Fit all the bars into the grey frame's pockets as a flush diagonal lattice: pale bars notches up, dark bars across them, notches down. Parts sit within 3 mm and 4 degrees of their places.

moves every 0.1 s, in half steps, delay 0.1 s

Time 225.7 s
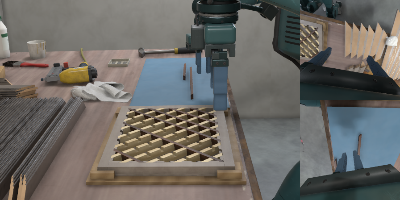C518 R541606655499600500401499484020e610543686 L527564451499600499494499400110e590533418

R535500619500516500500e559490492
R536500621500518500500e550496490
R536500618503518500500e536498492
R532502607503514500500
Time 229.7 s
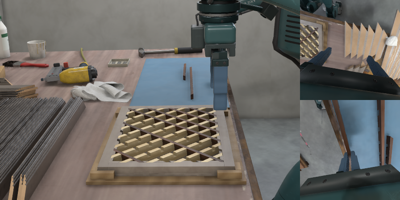C518 R559614700499600500401499512008e630539683 L527564451499600499494499400110e590533418

R462466398500540503500
R456486386500546503500
R456496383499546504500
R456500383499546504500
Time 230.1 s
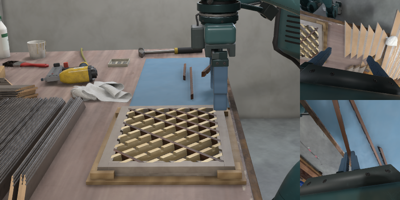C518 R551607678498600502409497541008e627539683 L527564451499600499494499400110e590533418

R456500383500548503500
R456500383502548504500
R456502383502546504500
R456500383500546503500
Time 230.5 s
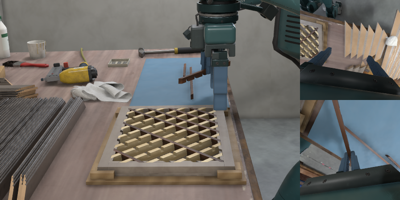C518 R542607652496600504428494570008e612542686 L527564451499600499494499400110e590533418

R456500383500548503500e374524487
R456500383502548504500e366522471
R457498385502548504500e366518458
R458500383502548501500
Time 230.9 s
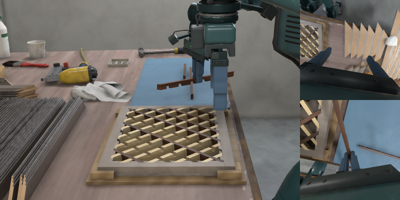C518 R531608624497600508461492592008e577549680 L527564451499600499494499400110e590533418

R457500385502548501500
R458500383503546502500
R460500381503546502500
R460500381502548501500
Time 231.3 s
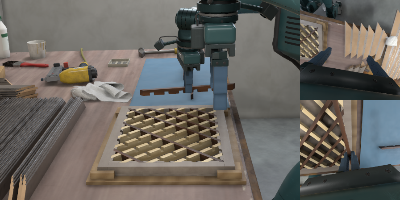C518 R523608601499599511491489599008e556552667 L527564451499600499494499400110e590533418

R458500383502548501500
R458500383502546501500
R460500384502546501500
R460500384503546500500
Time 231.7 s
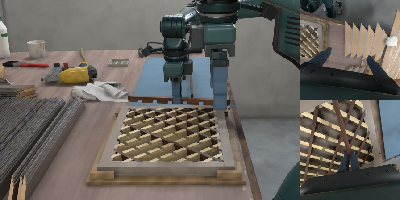C518 R515608576504599513526486596008e538555643 L527564451499600499494499400110e590533418

R458500383503546500500
R458500380502546501500
R460502384502544501500
R463506397500540500500
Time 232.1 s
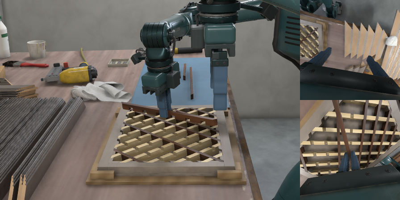C518 R506608550510599514557483581008e530556615 L527564451499600499494499400110e590533418

R468512413500536500500
R478516443499524502500
R487520470499512502500
R493522490
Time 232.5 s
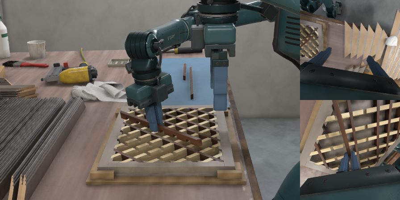C518 R501610534513598512573482566008e531555593 L527565451499600499494499400110e590533418

R497522498
R497518500
R499514502
R500510500
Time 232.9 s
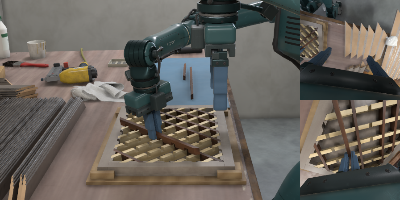C518 R500615533513598511574483565008e532557591 L527564451499600499494499400110e590533418

hold
R500502500
hold
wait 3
R498510499500502500500
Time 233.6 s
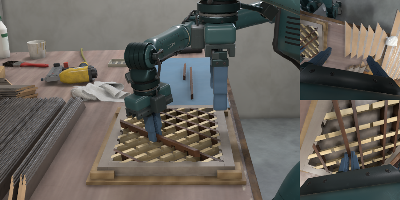C518 R500616533513598511574483565008e532558591 L527564451499600499494499400110e590533418

R498518499
R500520500
R499516502
R497510500
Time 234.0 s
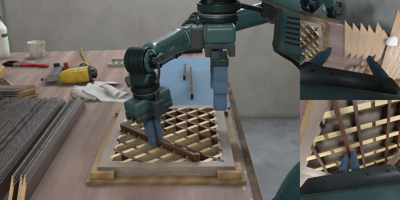C518 R500619533513598511574483565008e533559590 L527564451499600499494499400110e590533418

R494510498
R494510495498500503500
R496508495494500505500
R495504496490500510500
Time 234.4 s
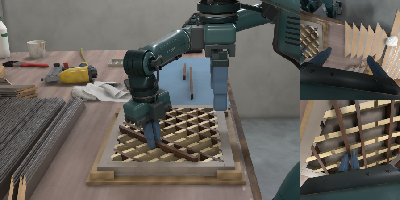C518 R499620532513599511574483565008e533560589 L527565451499600499494499400110e590533418

R497506498488500513500
R497506500486500515500
R500506500489500514500
R500506500494500508500
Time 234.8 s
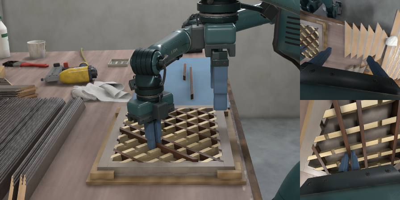C518 R499621532504600503575495566008e532561597 L527564451499600499494499400110e590533418

R500508500
R500510500
R502510501
R502506501
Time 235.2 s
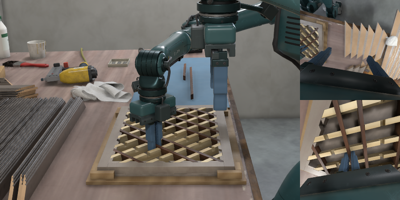C518 R499623532501600500575499566008e532562599 L527564451499600499494499400110e590533418

hold
R500504500500500500500
hold
R500504500500500500510
R500504500500500500509
hold
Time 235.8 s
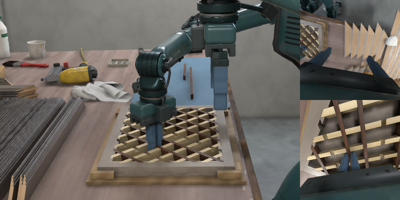C518 R499623532501600500575500566011e532563600 L527564451499600499494499400110e590533418

hold
R499496502
R500482500
R502460504500502500500
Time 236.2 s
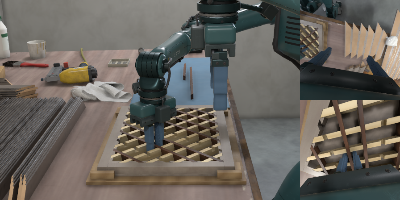C518 R499623532501600500575500566017e532563600 L527564451499600499494499400110e590533418

R507434523500504500503
R514420548500506500500
R521436581500512500500
R528462609500516500500
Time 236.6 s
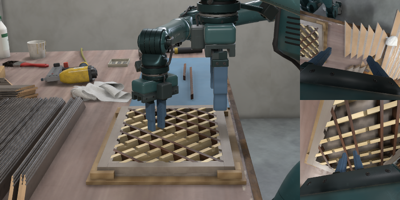C518 R501609539500600500578500563020e530557607 L527564451499600499494499400110e590533418

R531484621501518498500
R531496624501518498500
R533500625501518498500
R533500625501518498500
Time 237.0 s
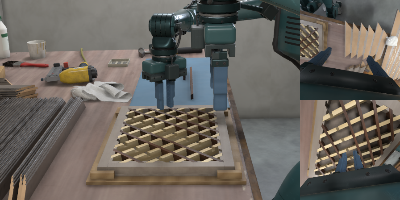C518 R508606566500600500585500552020e534556632 L527564451499600499494499400110e590533418

R533502625501518498500
R533502625501518498500
R533502625501518498500
R533502625500518500500
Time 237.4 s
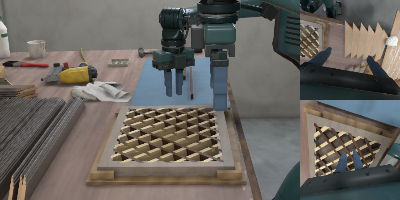C518 R514605593500600500592500540020e547556657 L527564451499600499494499400110e590533418

R533502625500518500500
R533500625501518498500e600480571
R534500624501518498500e602476560
R532500623501518498500e604474551
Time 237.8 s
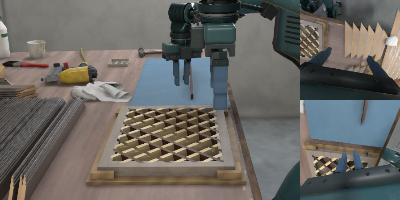C518 R521605620500600500596500527020e568554675 L527564451499600499494499400110e590533418

R532500623500518500500
R531500624500518500500
R534500624501518498500
R532500623501518498500
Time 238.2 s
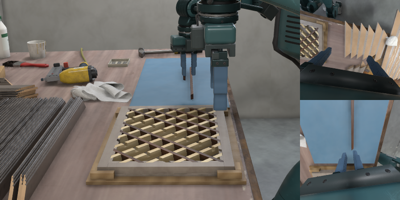C518 R528605647500600500599500513020e591548684 L527564451499600499494499400110e590533418

R532500623500518500500
R531500621500518500500
R529500610503516500500
R525504592502514501500
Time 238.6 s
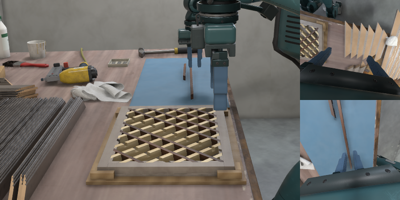C518 R535605673500600500600500500020e608543686 L527564451499600499494499400110e590533418

R518504566500510500500
R510508540500506500500
R502514517
R502520504
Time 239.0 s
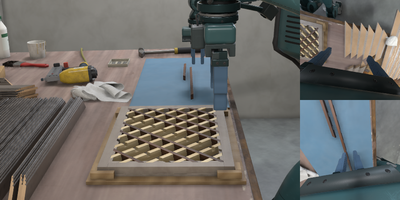C518 R538607686500600500600500493020e613541686 L527564451499600499494499400110e590533418

R500520500
R500514500
R498508499
R498506499
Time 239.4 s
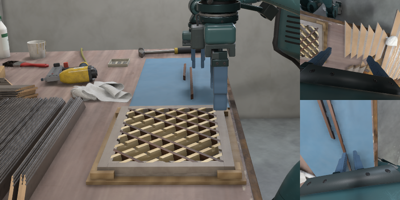C518 R538610686500600500600500493020e613541686 L527564451499600499494499400110e590533418

hold
hold
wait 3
R483508502
R468518503500500497500
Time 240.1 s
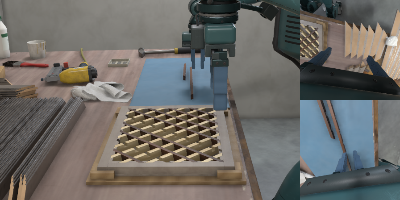C518 R538611686500600500600500493020e612542686 L527564451499600499494499400110e590533418

R470530503
R480538503
R492544501
R497544500
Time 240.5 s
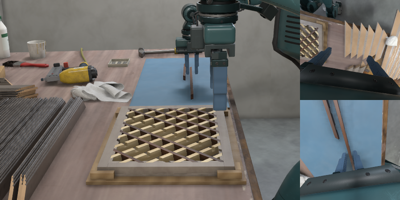C518 R532617687501600500600499493020e605545686 L527564451499600499494499400110e590533418

R500534500
R500520500
R500508500
hold
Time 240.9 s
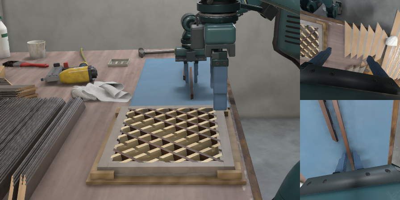C518 R532625687501600500600499493020e603546686 L527564451499600499494499400110e590533418

hold
R500500500500498500480
hold
hold
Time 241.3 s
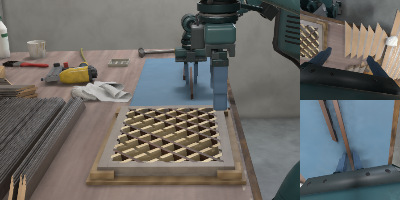C518 R532625687501600500600499494014e603546686 L527564451499600499494499400110e590533418

hold
hold
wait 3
R500484500
R501462496
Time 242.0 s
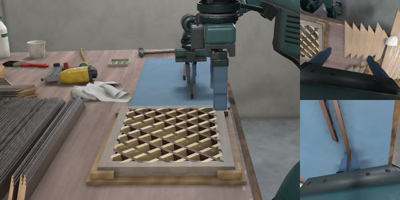C518 R532624687501600500600499494008e604546686 L527564451499600499494499400110e590533418

R497436480500498500500
R491422458498494499500
R486438426500488497500
R481464400501484496500
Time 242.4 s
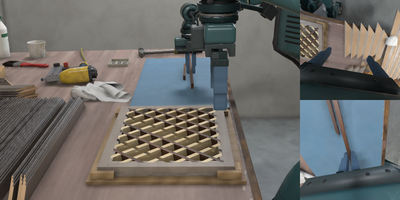C518 R531612682501600500600499496008e605545686 L527564451499600499494499400110e590533418

R479484386501480496500
R478496383499480494500e439514494
R478500383499480494500e428512488
R477500385501480496500
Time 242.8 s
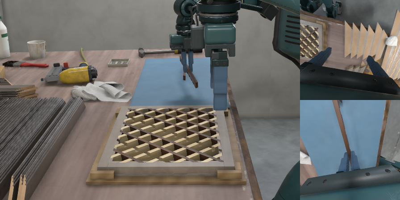C518 R527607659504600501599496510008e595547685 L527564451499600499494499400110e590533418

R478500383501480496500
R477500382500480497500
R477500382500480497500
R478500383501480496500e404516447
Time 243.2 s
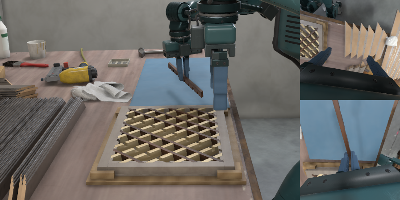C518 R523607633507600502597493525008e577552680 L527564451499600499494499400110e590533418

R480500384501480496500e404512437
R478498383501480496500e409510431
R479500386501480496500
R477500385500480497500
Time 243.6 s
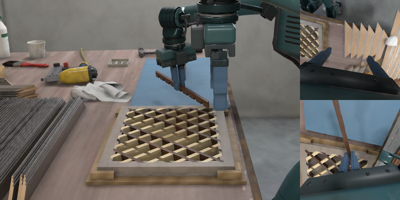C518 R518607608510599505591489540008e556555666 L527564451499600499494499400110e590533418

R478500383500482497500
R478500383502482497500
R479500386502480497500
R477502387501480498500
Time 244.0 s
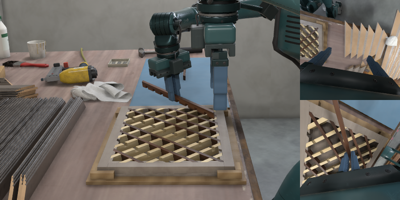C518 R513607579513599508583485554008e537557640 L527564451499600499494499400110e590533418

R480506397501482498500
R484512412501484498500
R489516442500490500500
R493518470500496500500
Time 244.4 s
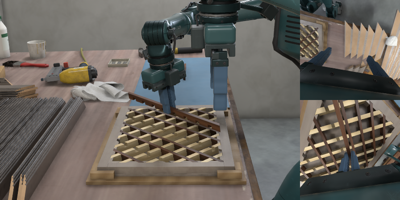C518 R509609560513598511576483563008e531557623 L527564451499600499494499400110e590533418

R496520489500498500500
R498522499
R499518502
R499514502
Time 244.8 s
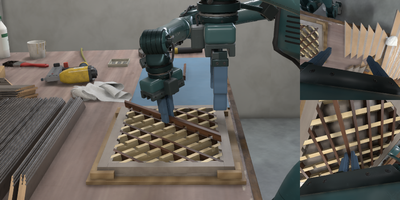C518 R509613556513598512574482565008e531559618 L527564451499600499494499400110e590533418

R500510500
hold
R500502500
hold
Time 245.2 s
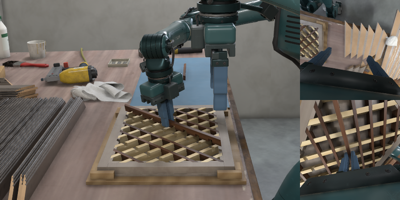C518 R508615556513598512574483565008e531560618 L527564451499600499494499400110e590533418

hold
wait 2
R503510500498500499500
R504522498
R503522500
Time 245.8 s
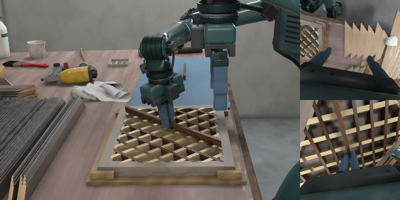C518 R509617556513598511574483565008e531560619 L527564451499600499494499400110e590533418

R500516500
R497510500
R496510499
R495512496498500503500
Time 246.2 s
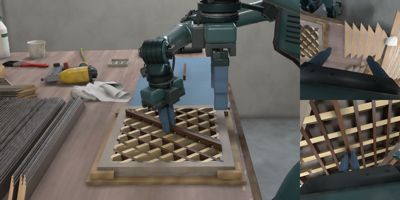C518 R509619556513598511574483565008e532561618 L527564451499600499494499400110e590533418

R496512492495500506500
R498508496491500508500
R497504498488500513500
R498506499486500515500
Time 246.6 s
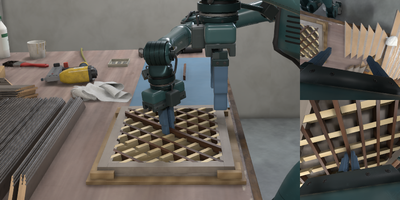C518 R509621555509599507575489566008e532562620 L527564451499600499494499400110e590533418

R500506500488500513500
R500506500491500508500
R500508500
R500510500
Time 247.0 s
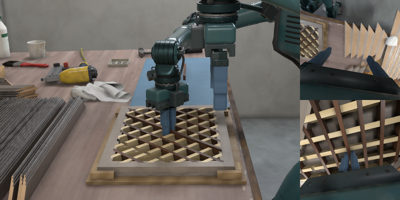C518 R508622555501600499575500566008e534564626 L527564451499600499494499400110e590533418

R500510500
R502506501
hold
hold
R500504500501500498510
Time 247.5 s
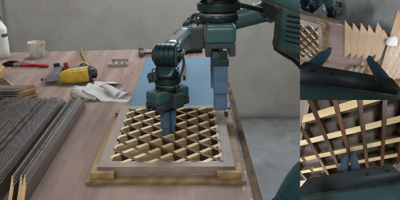C518 R509623555500600499575501566008e534565626 L527564451499600499494499400110e590533418

R500504500501500498509
hold
hold
R500490500
